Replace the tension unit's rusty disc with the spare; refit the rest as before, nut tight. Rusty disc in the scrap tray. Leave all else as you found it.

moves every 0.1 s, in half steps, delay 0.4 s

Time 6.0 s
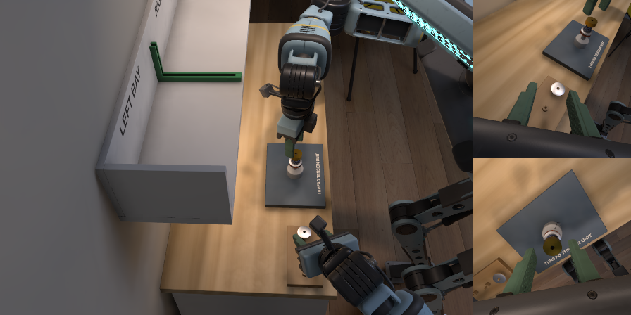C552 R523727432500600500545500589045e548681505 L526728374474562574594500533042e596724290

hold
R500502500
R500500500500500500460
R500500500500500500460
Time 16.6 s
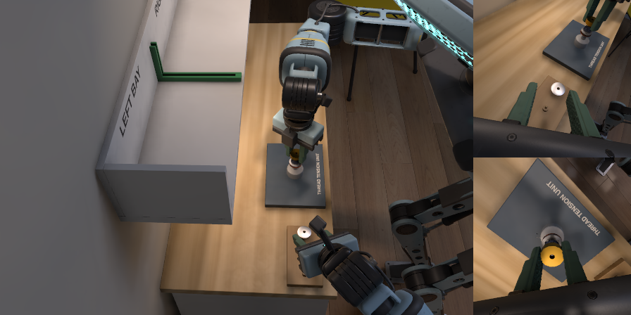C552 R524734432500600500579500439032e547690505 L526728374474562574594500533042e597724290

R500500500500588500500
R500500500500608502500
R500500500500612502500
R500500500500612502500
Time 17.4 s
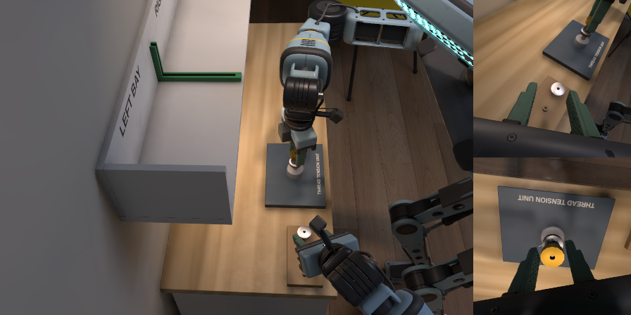C552 R525734432500600500516500401037e547690505 L526728374474562574594500533042e597724290

R500500500500612502500
R498500500500612502500
R500500500500612502500e500494500
R500500500500612500500
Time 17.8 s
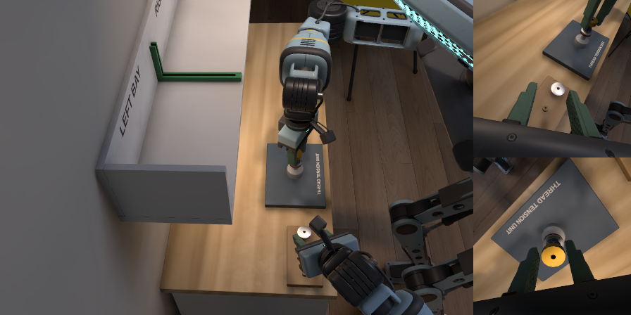C552 R525734432500600500437500422037e547688505 L526728374474562574594500533042e596724290

R500500500500612500500
R500500500500612502500
R500500500500612502500e502490502
R500500500500612502500
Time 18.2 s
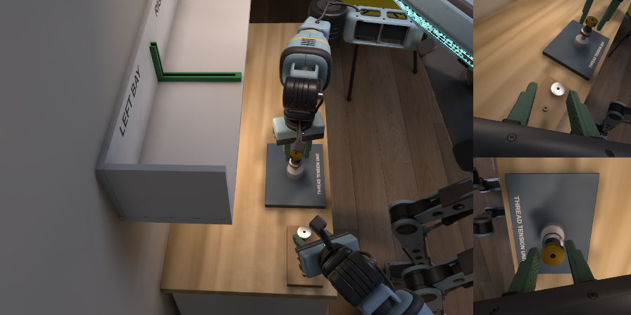C552 R525734432500600500400500495037e548688505 L526728374474562574594500533042e596724290

R500500500500612500500
R500500500500612500500
R500500500500612500500
R500500500500612502500
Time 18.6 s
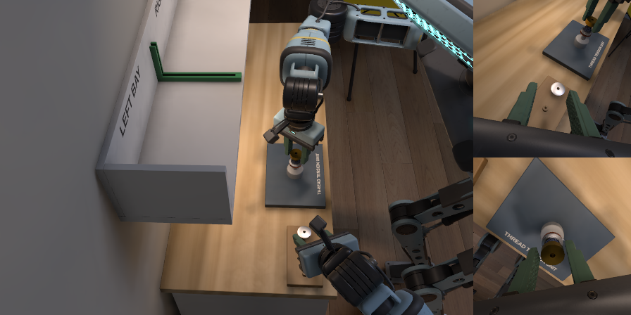C552 R525734432500600500429500570037e548687505 L526728374474562574594500533042e596724290

R500500500500612502500e502488502
R500500500500612500500
R500500500500612500500
R500500500500612500500
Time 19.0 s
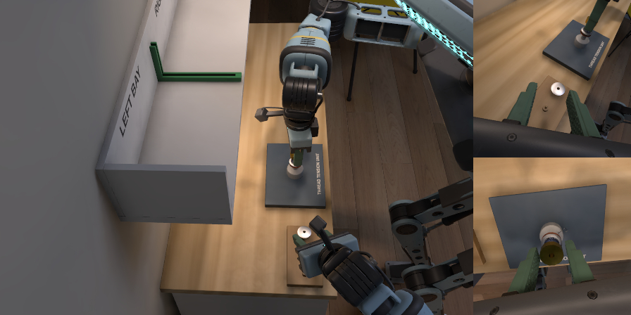C552 R525734432500600500505500600037e548686505 L526729374474562574594500533042e597724290

R500500500502606500463
R500500500502574500500
R500500500500534500500
R502500502500506500500
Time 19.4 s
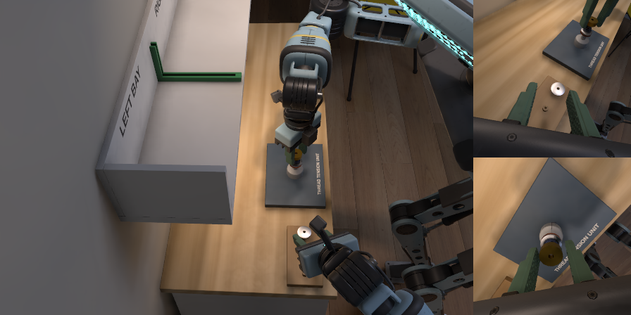C552 R524734432500600500577500564037e548684505 L526728374474562574594500533042e597724290

R502500502500484500500
R502500502500444500500
R502500502500406500500
R502500502500388498500
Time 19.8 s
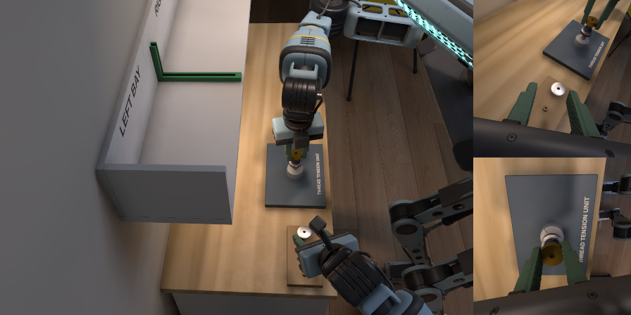C552 R524734432500600500599500514027e548684505 L526728374474562574594500533042e597724290

R502500502500386498500
R502500500500386498500
R502500502500386498500e500498500
R502500502500386498500
